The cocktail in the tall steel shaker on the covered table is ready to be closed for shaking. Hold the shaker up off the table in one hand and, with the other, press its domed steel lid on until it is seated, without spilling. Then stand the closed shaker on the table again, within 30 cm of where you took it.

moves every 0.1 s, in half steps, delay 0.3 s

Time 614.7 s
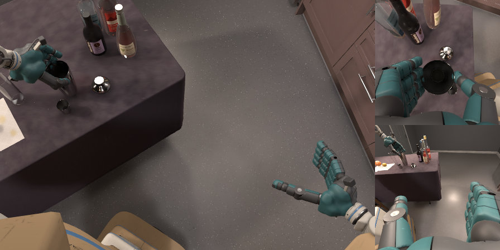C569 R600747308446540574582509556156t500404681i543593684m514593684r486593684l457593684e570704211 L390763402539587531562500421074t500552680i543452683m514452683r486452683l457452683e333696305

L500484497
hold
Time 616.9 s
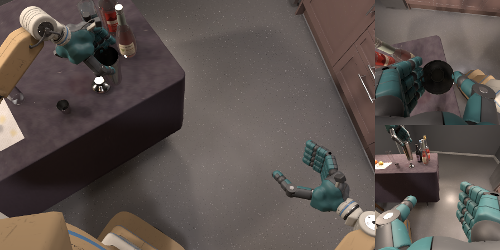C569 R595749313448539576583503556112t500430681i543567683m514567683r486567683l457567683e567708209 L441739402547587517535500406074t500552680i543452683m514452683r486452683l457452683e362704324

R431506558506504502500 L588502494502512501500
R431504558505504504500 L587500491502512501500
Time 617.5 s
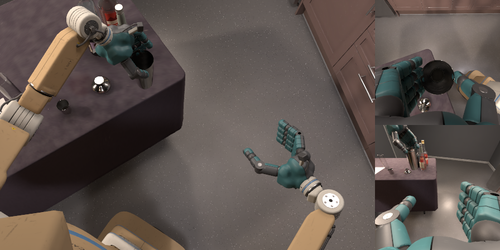C569 R574752333451533581585500552114t500428680i543568684m514568684r486568684l457568684e555719214 L470742401549587510522499402074t500552680i543452683m514452683r486452683l457452683e391710328

R431506558503506502500 L585492477502510501500
R432506556503506502500 L584494476501510498500
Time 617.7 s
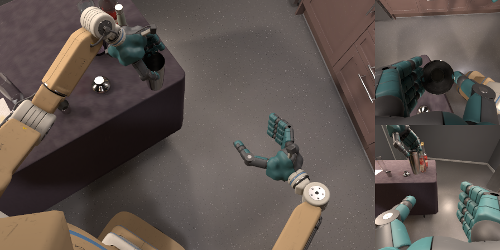C569 R567753340452531582586500551114t500428680i543568684m514568684r486568684l457568684e550722217 L480742400550586508517499401074t500552680i543452683m514452683r486452683l457452683e400710329

R430504555506504502500 L581496477501510498500
R429506556506504502500 L573494478501508498500
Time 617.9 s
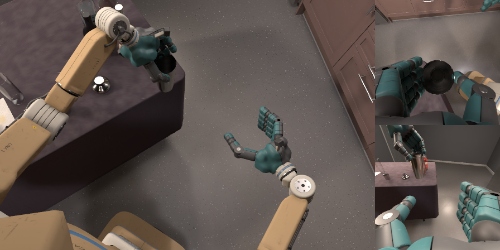C569 R559754346453529583587500549114t500428680i543568684m514568684r486568684l457568684e545725221 L490742398549587506512500401074t500552680i543452683m514452683r486452683l457452683e409709329

R431504558504504501500 L563494477501506498500
R432504556503506502500 L550496481500506500500
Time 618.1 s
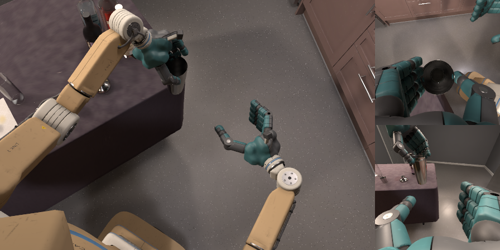C569 R552755353454528585588500548114t500428680i543568684m514568684r486568684l457568684e539727225 L500742396550587504508499400074t500552680i543452683m514452683r486452683l457452683e416707329

R431504553503506502500 L543496483500504500500
R436506547504504501500 L534496486503504500500
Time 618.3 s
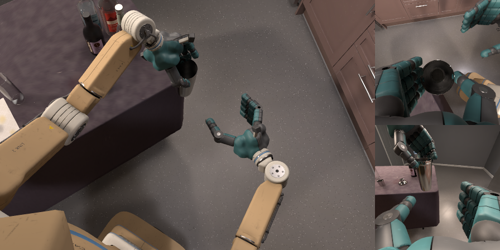C569 R545756360455525586589500546114t500428680i543568684m514568684r486568684l457568684e534727229 L508742394550587502505499400074t500552680i543452683m514452683r486452683l457452683e423705328

R447502540504504501500 L525498487
R460500530 L513494493
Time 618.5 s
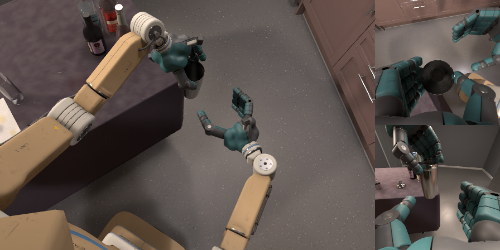C569 R537757367456524587589501545114t500428680i543568684m514568684r486568684l457568684e529728234 L513742392550587501503499400074t500552680i543452683m514452683r486452683l457452683e428703328

R471498518502502501500
R487496507 L496494495
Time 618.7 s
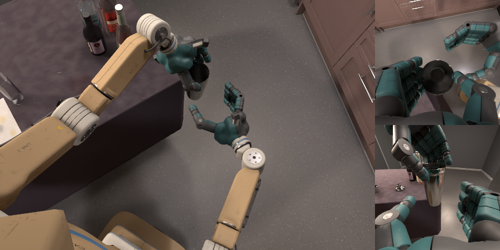C569 R531758372457522588590500544114t500428680i543568684m514568684r486568684l457568684e524727238 L517743391550587501502500400074t500552680i543452683m514452683r486452683l457452683e431702327

hold
R498494496
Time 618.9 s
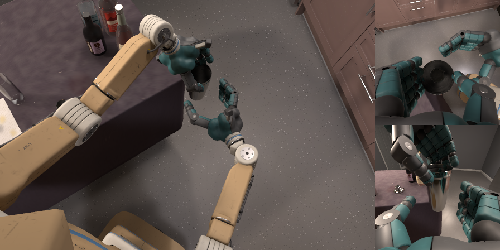C569 R527758376458521588590500543114t500428680i543568684m514568684r486568684l457568684e522726241 L518743391550587501502500400074t500552680i543452683m514452683r486452683l457452683e432702327

hold
hold
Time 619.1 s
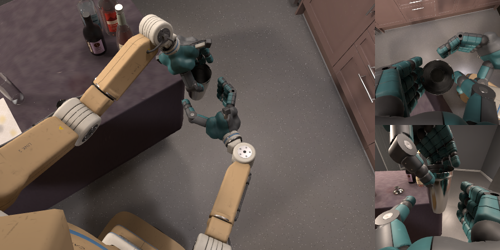C569 R526759377459520589591500542114t500428680i543568684m514568684r486568684l457568684e521726242 L518743391550587501502500400074t500552680i543452683m514452683r486452683l457452683e432702327

R496496502t500503500i500497500m500497500r500497500l500497500
R490496513t500508500i500492500m500492500r500492500l500492500
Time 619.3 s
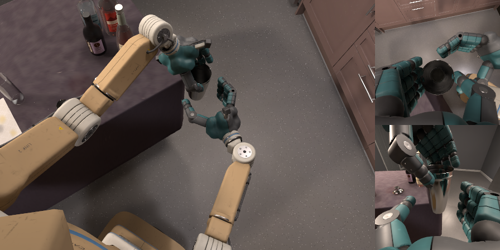C569 R526758377459520589591500542114t500428680i543568684m514568684r486568684l457568684e521726242 L518743391550587501502500400074t500552680i543452683m514452683r486452683l457452683e432702326

R486494525t500512500i500488500m500488500r500488500l500488500
R484494531t500512500i500488500m500488500r500488500l500488500
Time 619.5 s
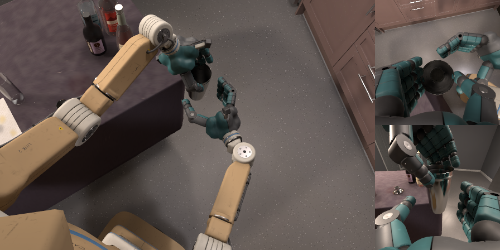C569 R526759377459521589591500542114t500428680i543568684m514568684r486568684l457568684e521726242 L518743391550587501502500400074t500552680i543452683m514452683r486452683l457452683e432702327

R482496534t500512500i500488500m500488500r500488500l500488500
R481496531t500512500i500488500m500488500r500488500l500488500
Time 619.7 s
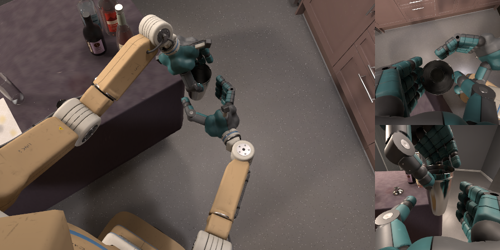C569 R525759379458520589591500543107t500431680i543564684m514564684r486564684l457564684e521725244 L518743391550587501502500400074t500552680i543452683m514452683r486452683l457452683e432702327

R485494523t500512500i500488500m500488500r500488500l500488500
R489492514t500512500i500488500m500488500r500488500l500488500
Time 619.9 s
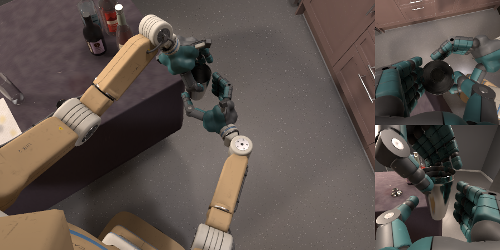C569 R523759384458520589590500543093t500438680i543556684m514556684r486556684l457556684e521722248 L518743391550587501502500400074t500552680i543452683m514452683r486452683l457452683e432702327

R493492502t500512500i500501500m500488500r500488500l500488500 L499494494
Rt500501500i500500499m500500499r500498500l500498500
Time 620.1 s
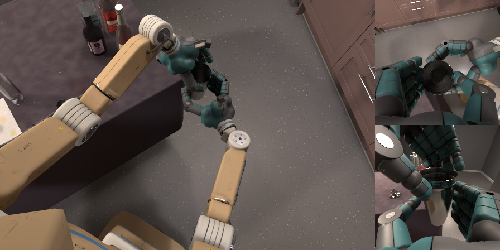C569 R522759387458520589590500543083t500442680i543551684m514551684r486551684l457551684e522718253 L518743391550587501502500400074t500552680i543452683m514452683r486452683l457452683e432702326

Rt500509499i500498499m500498499r500498499l500498499
R496490492t500518498i500494499m500494499r500494499l500494499
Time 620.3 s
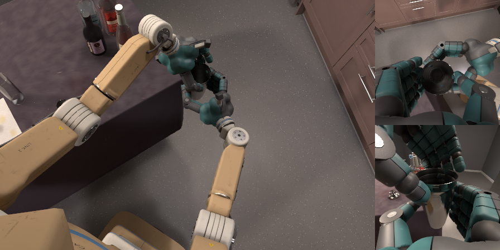C569 R521759390458520589591500542071t500447680i543545684m514545684r486545684l457545684e522715256 L518743391550587502502501400074t500552680i543452683m514452683r486452683l457452683e432702326

Rt500525495i500490498m500490498r500490498l500490498
Rt500524496
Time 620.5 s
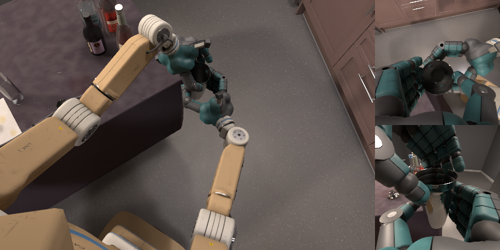C569 R521759390458520589591500542072t500447681i543545684m514545684r486545684l457545684e522714257 L517743391550587502502501400074t500552680i543452683m514452683r486452683l457452683e432702326

Rt500524496i500489499m500489499r500489499l500489499
hold
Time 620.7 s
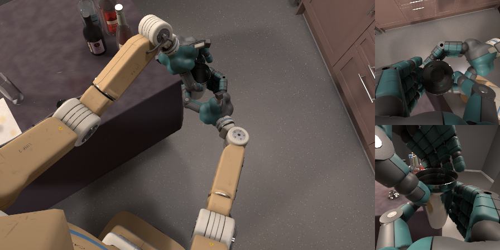C569 R521759390458520589591500542070t500449680i543545683m514545683r486545683l457545683e522714257 L518743391550587502502501400074t500552680i543452683m514452683r486452683l457452683e432702326

hold
hold
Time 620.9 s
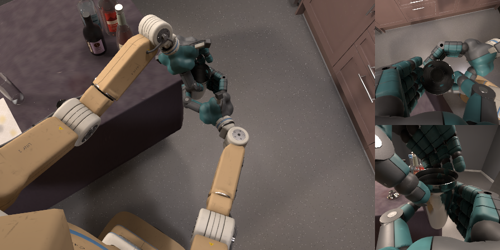C569 R521759390459520589591500542069t500449680i543544683m514545683r486544683l457544683e522714257 L518743391550587502502501400074t500552680i543452683m514452683r486452683l457452683e432702326

hold
Lt500491500i500504500m500505500r500505500l500504500
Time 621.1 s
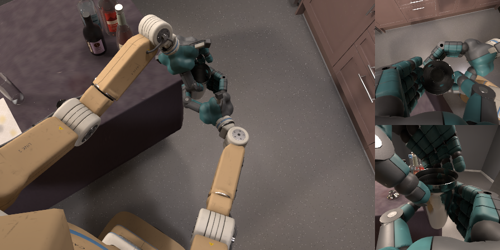C569 R521759390459520589591500542069t500449680i543544684m514544684r486544684l457544684e522714257 L518743391550587502502501400074t500552680i543452683m514452683r486452683l457452683e432702326

Lt500501500i500501500m500499500r500501500l500501500
Li500499500r500499500l500499500
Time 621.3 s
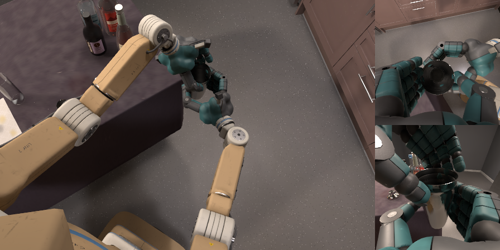C569 R521759390459520589591500542069t500449680i543544684m514544684r486544684l457544684e522714257 L518743391550587502502501400074t500552680i543452683m514452683r486452683l457452683e432702326

L500492493t500501500i500498500m500498500r500498500l500498500
L500484493t500501500i500498500m500498500r500498500l500498500
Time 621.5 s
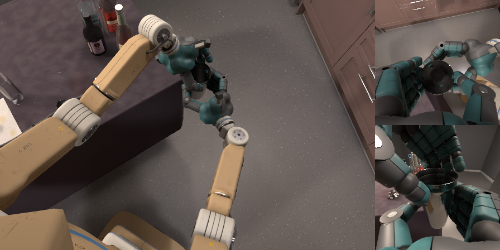C569 R521759390459520589591500542069t500449680i543544684m514544684r486544684l457544684e522714257 L518743391550587502502501400075t500552680i543452684m514452684r486452684l457452684e432702326

L499476494t500502500i500497500m500497500r500497500l500497500
L496466495t500506500i500495500m500494500r500494500l500495500
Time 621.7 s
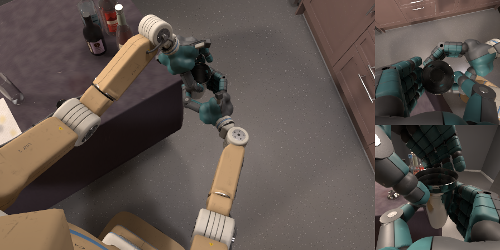C569 R521760390459520589591500542069t500449680i543544684m514544684r486544684l457544684e522714257 L518743391550587502502501400078t500554680i543451684m514451684r486451684l457451684e432702326

L488462496t500507500m500494500r500493500
L472462496499498502500t500504500m500496500r500495500
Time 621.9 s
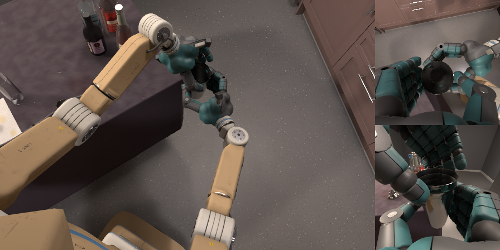C569 R521760390459520589591500542069t500449680i543544684m514544684r486544684l457544684e522714257 L518741391550586501502500400079t500554680i543449684m514449684r486449684l457449684e432702327

L456468499r500498500
L438482503499498502500
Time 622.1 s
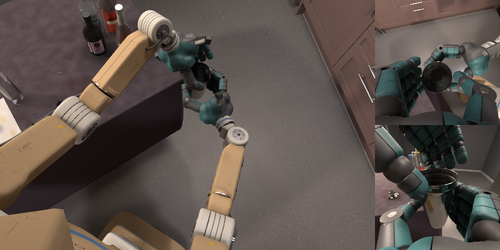C569 R521760390459521589591500542069t500449680i543544684m514544684r486544684l457544684e522714257 L517737391550586501502500400084t500557680i543447684m514447684r486446684l457447684e432701327

L421500505499496504500
R496490489 L408518508499494504500
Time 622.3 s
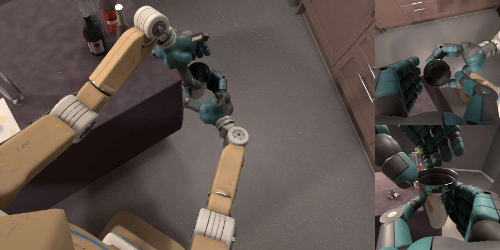C569 R521759390458521589591500542069t500449680i543544684m514544684r486544684l457544684e522714257 L514734391550587502503500400089t500559680i543444684m514444684r486444684l457444684e430701328

L403530511499494504500
L403540514499494504500
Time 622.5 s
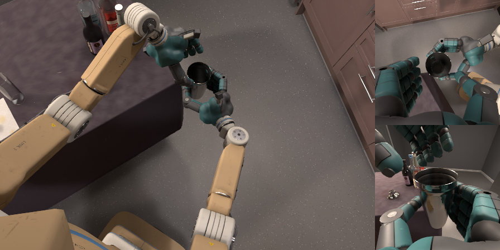C569 R521759390458521589591500542069t500449680i543544684m514544684r486544684l457544684e522714257 L506733392549587502504500400089t500559680i543444684m514444684r486444684l457444684e426703329

L408544515499492504500
R499490492 L411548517498492506500
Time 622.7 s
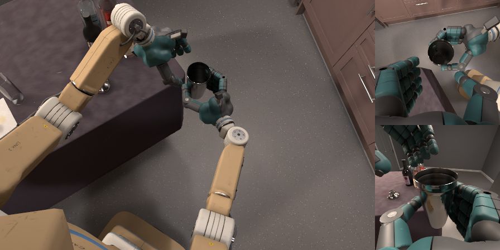C569 R521759390458521589591500542069t500449680i543544684m514544684r486544684l457544684e522714257 L496735393547588504507501400089t500559680i543444684m514444684r486444684l457444684e418706329

L413550519498492506500
L413550519498492506500
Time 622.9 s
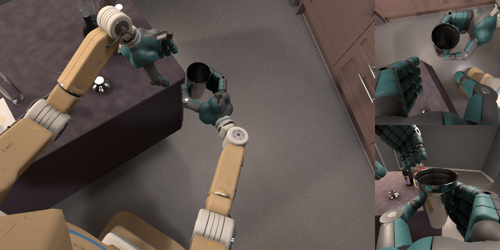C569 R520759390458521589591500542069t500449680i543544684m514544684r486544684l457544684e522714257 L485740395546589505509501400089t500559680i543444684m514444684r486444684l457444684e410709329

L411550517499490504500
L410548519501490506500
